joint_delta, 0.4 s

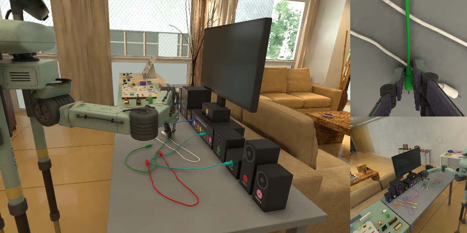R joints 35 88 -86 106 86 -84 19, 719 190 22, 12 16 -98, -79 61 0, 13. Torso joints 585. Base. Camera 477 -856 487, 23 92 -32, 97 -23 4

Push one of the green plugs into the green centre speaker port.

R515532541495538468517487 T502 B500500500
